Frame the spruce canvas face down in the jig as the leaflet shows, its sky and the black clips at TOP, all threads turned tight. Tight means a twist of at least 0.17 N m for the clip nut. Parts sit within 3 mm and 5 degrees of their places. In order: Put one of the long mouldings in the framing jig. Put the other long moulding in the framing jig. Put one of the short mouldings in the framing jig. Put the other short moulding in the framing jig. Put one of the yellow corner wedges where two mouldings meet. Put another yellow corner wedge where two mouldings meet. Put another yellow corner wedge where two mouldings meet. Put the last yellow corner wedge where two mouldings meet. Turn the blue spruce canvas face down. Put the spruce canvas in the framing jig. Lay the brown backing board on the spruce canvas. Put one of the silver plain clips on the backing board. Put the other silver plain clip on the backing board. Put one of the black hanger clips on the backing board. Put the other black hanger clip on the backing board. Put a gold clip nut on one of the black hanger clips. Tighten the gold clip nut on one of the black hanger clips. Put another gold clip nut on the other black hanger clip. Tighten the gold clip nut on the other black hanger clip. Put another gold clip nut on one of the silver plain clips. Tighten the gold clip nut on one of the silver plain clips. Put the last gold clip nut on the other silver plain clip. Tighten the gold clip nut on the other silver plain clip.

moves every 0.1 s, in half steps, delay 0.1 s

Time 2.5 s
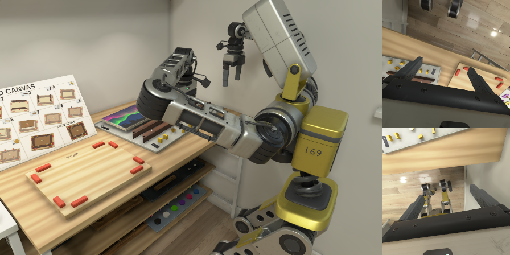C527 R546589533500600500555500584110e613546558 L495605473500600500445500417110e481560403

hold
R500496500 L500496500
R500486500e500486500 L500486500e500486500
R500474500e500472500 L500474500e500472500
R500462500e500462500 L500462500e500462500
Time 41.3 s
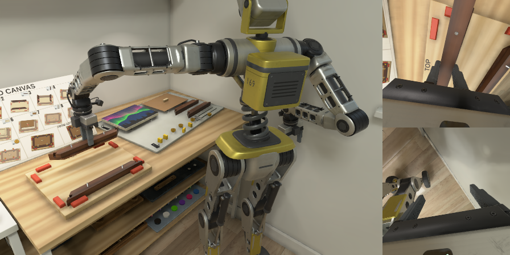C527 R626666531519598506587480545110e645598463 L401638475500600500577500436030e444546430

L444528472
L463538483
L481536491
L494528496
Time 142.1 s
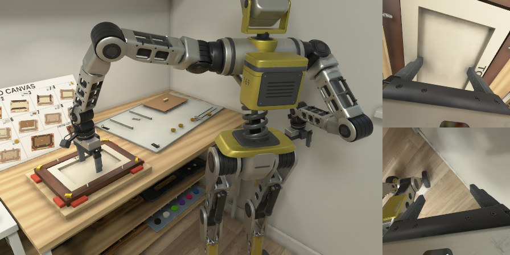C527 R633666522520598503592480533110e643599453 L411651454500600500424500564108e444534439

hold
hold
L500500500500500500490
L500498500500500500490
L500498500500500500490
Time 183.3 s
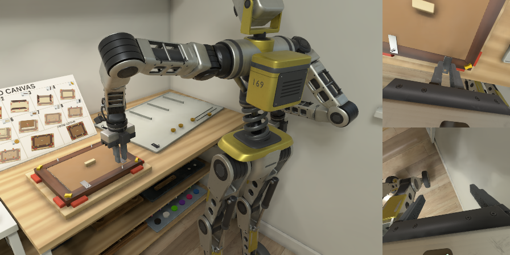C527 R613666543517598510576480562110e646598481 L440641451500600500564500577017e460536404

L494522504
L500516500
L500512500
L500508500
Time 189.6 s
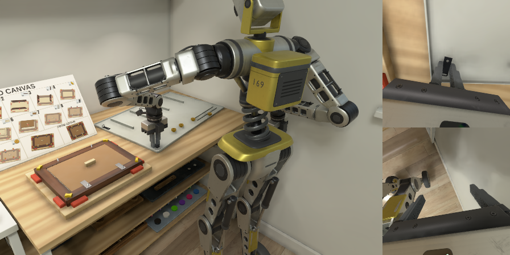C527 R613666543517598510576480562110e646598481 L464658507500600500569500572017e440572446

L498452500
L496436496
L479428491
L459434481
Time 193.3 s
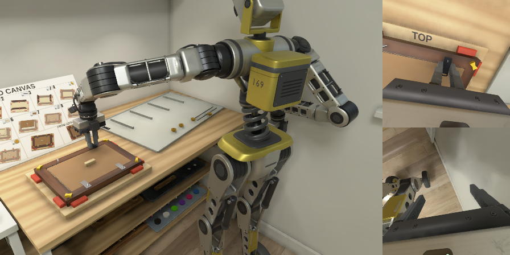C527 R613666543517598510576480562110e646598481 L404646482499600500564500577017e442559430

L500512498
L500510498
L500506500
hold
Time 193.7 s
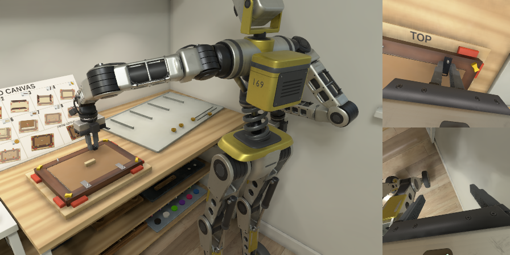C527 R613666543517598510576480562110e646598481 L404648482500600500564500577017e442559430

hold
L500500500500500500512
hold
hold
hold
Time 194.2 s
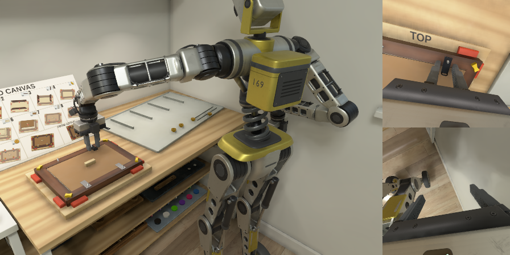C527 R613666543517598510576480562110e646598481 L404648482500600500564500577029e442559430

hold
L500490500
L500478500
L500462500
L500456500
L500464500
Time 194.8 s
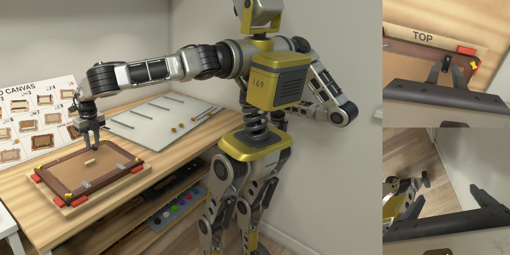C527 R613666543517598510576480562110e646598481 L404643482499600500564500577029e442558429

L500476500
hold
L500496500
hold
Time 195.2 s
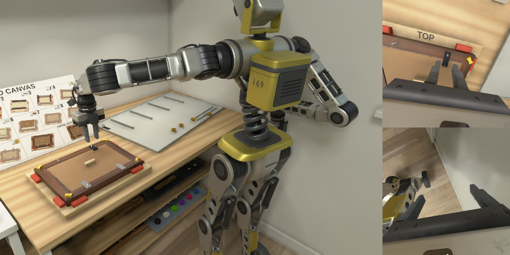C527 R613666543517598510576480562110e646598481 L404638482500600500564500577029e443556427

hold
B500500496
B500500484
B500500467
L500500502 B500500450
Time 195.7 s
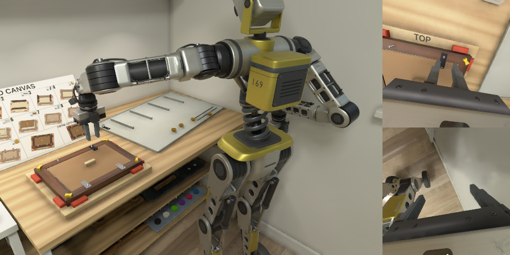C527 R615666541518598509578480560110e646598479 L404638487500600500566500575029e442556429

R502500498 L500500504 B500500439
B500500434
L500500502 B500500433
B500500438
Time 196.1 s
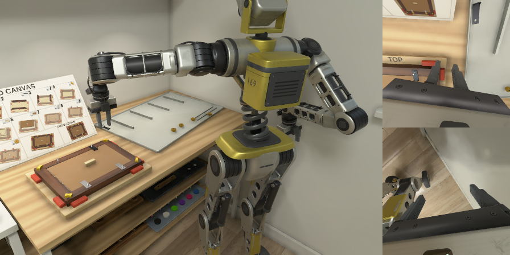C527 R626666531519598506587480545110e646598465 L409638516500600500579500561029e435556451

B500500448
B500500462
L500500498 B500500479
R498500502 L498500496
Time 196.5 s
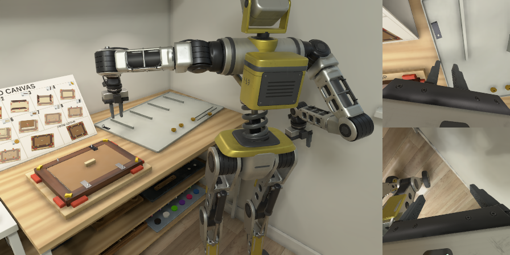C527 R633666521520598503593480532110e643598452 L416638537499600500587501550029e433556471

hold
hold
hold
hold
L496500500500490500527
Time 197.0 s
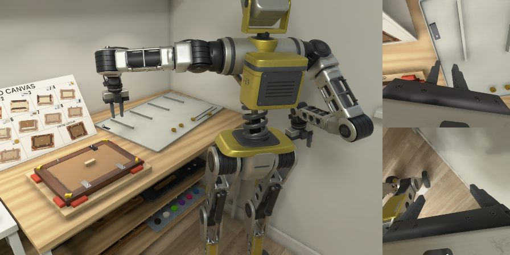C527 R633666522520598503593480532110e642598452 L416638537499600500587500550029e433556472

L492500503500478500500
L488502507500458500500
L483502509500440500500
L477502510500424500500
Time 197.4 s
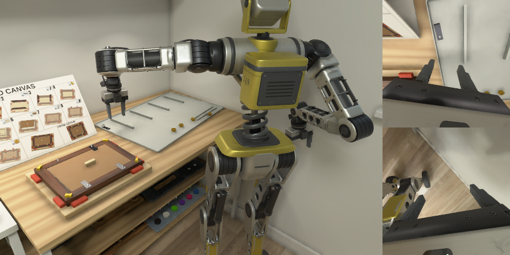C527 R633666522520598503593480532110e642598452 L414638538499600500577500563056e433557473

L473502510500414500500
L473502510500410500500
L473502512500410500500
L473502512500408500500
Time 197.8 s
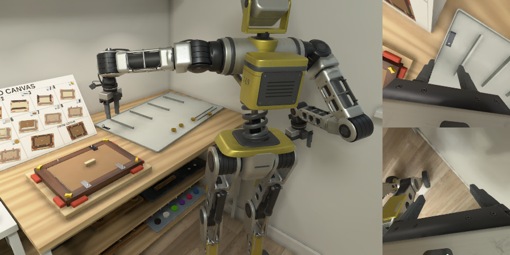C527 R633666522520598503593480532110e642598452 L409638540500600500527500596056e433559477

L473502512500408500500
L473502510500410500500
L473504510500410502500
L473506512500414502500e504504524
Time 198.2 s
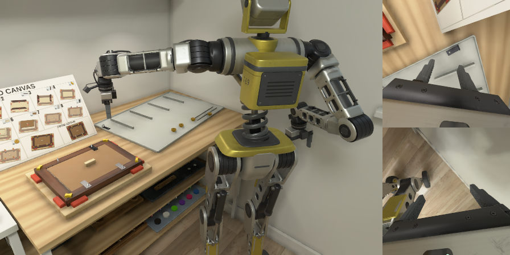C527 R633666522520598503593480532110e642598452 L403639542500600500461501592056e433561481

L475510510500420500500
L481526509500438500500
L488544505500458500500
L494542502500480502500
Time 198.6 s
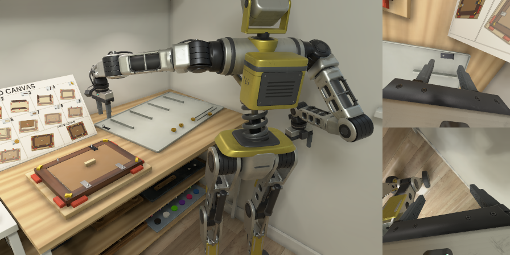C527 R633666522520598503593480532110e642598452 L398642544500600500418501557056e434564487

L498528500500494502500
L500512500
L500504500500500500500
hold
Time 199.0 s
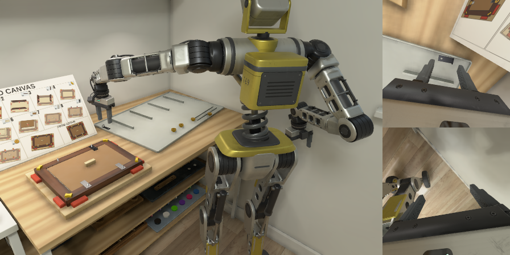C527 R633666522520598503593480532110e642598452 L397648545500600500413500549056e435567490

hold
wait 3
L500506500506500498500
L500514500512500493500
L500526500513500491500
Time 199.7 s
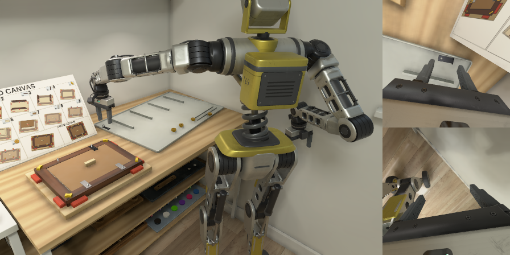C527 R633666522520598503593480532110e642598452 L397649545501600502413500549056e435567489

L502536504516500493500
L504536504510500495500
L502526502
L502518504
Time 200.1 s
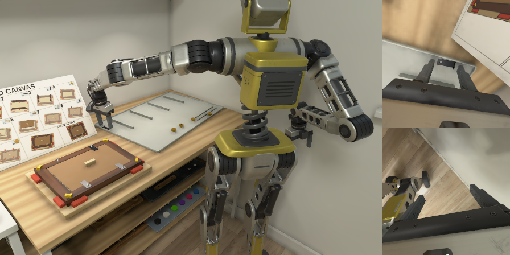C527 R633666522520598503593480532110e642598452 L397656545506599510413500549056e436570489

L500512502
hold
hold
hold
L502504500500500500460
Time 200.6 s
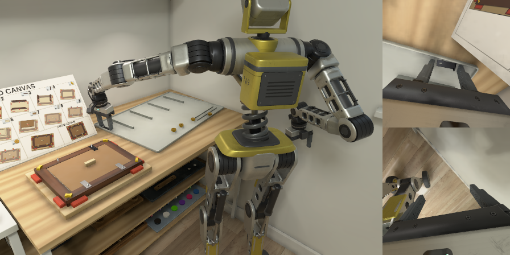C527 R633666521520598503593480532110e642598452 L397657546506599511413500549056e437572491

L502504500500500500460
L500504500500500500460
L500504500500500500490
L500504500500500500490
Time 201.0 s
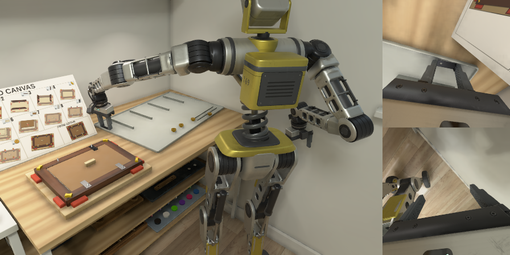C527 R633666521520598503593480532110e642598452 L397657546506599511412500548045e437572491

L500504500500500500490
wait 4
L502488498
L500472498
L498446498500498500500
L500430496500494498500
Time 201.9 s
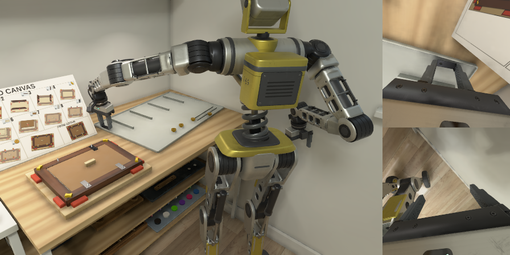C527 R633666522520598503593480532110e642598452 L397655545506599511413500548045e436570489

L496426476498478498500
L491436455494460498500
L487458427492434497500
L483482409492416495500
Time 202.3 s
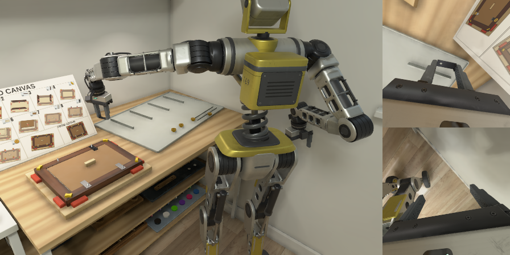C527 R633666522520598503593480532110e642598452 L396640540504599510406501534045e433562480

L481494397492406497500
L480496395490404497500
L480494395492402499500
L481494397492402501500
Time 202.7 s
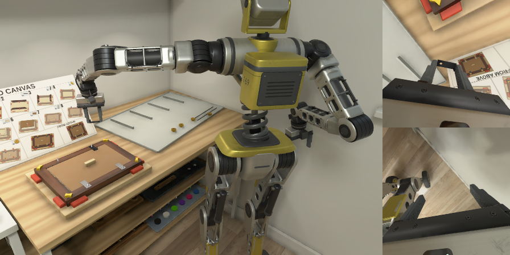C527 R633666522520598503593480532110e642598452 L393638520502600505405503469045e433553466

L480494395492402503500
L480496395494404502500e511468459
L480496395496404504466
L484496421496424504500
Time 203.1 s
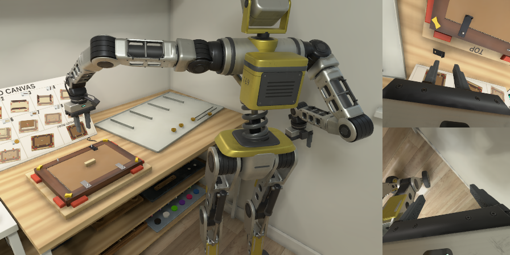C527 R633666522520598503593480532110e642598452 L389637497499600500449499414034e435544456

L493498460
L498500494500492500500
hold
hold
